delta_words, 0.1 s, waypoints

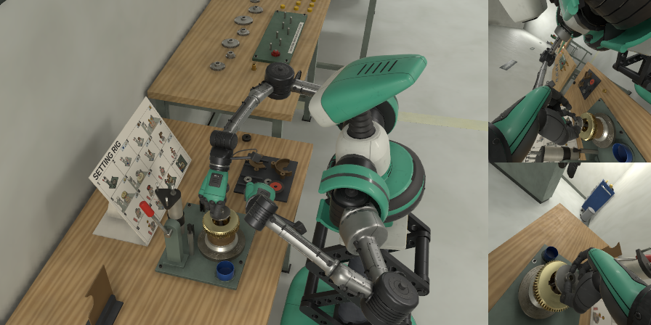R -63 1166 1060, 0 100 0, -26 0 -97, 10, tips 18 29 107, 18 64 108, 6 45 63, -10 43 56, -22 42 51. L 39 1029 943, -27 91 31, -32 22 -92, 22, tips 15 -21 124, 15 -72 125, 6 -43 74, -10 -40 66, -21 -39 60. Base. Camera 1321, 1 67 74, 100 -1 0

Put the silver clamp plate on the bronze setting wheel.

R down 10 tipaway 0 close 10t501510496i502490495m500500501r500498502l500500500 L right 1 close 1t500500500i500500500m500500500r500499500l500500500 B500500500
